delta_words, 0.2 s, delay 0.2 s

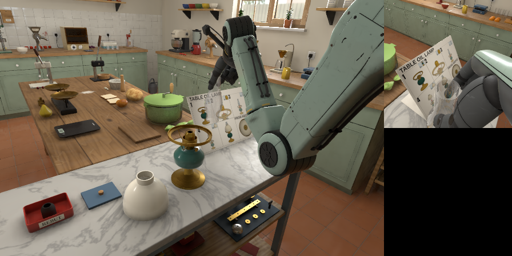R 98 214 870, -39 87 30, 60 -1 80, 21, tips 20 27 148, 20 81 150, 8 54 76, -13 51 67. Camera 614, 2 41 91, 100 -4 0

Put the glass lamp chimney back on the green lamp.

R left 75 down 8 near 36 ccw 9 close 15t502522495i503480494m500499501r500500500
